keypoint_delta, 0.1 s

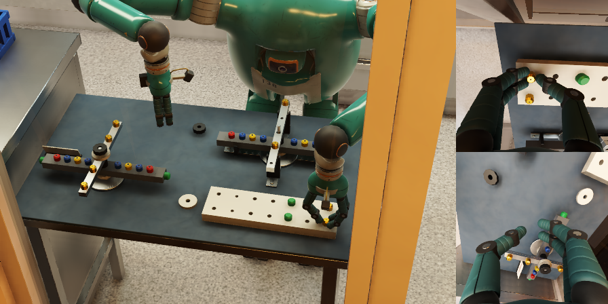R -202 1151 1437, 0 100 0, 15 0 -99, 18, tips 0 -18 145, 12 17 146, -12 18 147. L 180 1262 1179, 0 100 0, -97 0 23, 10, tips 0 15 146, 12 -12 147, -12 -13 147. Base. Camera 1303, -2 66 75, 100 4 0

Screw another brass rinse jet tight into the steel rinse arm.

R500500500t500501500i500500500m500500500 L501499500507500498488500502t500491496i500507497m500506497 B500500500
